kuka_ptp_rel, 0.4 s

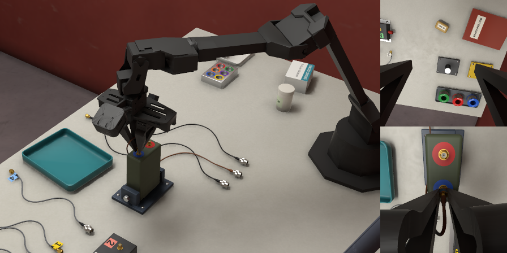R joints 45 34 56 1 90 -44, 421 -102 955, -2 0 -100, -100 1 2, 7. L joints -2 -1 77 4 106 -2, 397 470 1119, -3 -7 -100, 1 100 -7, 66. Camera -73 715 1734, 34 -72 -60, -88 -47 6

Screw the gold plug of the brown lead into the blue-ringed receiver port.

R: PTP_REL {A1 -0.13, A2 0.00, A3 0.00, A4 -0.68, A5 -0.33, A6 50.99}
R: GRIP(0.0)
